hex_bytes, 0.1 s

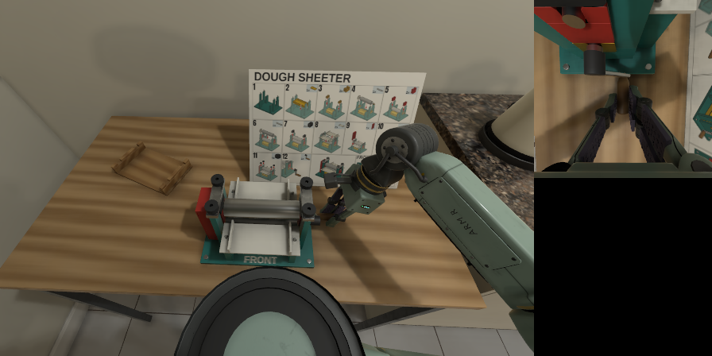R 158 498 270, -27 96 0, 4 1 100, 17. Base. Head 2 52. Camera 1339, 0 79 62, 100 0 0

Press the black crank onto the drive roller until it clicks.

7F17BB817800800800DFC800800800800800
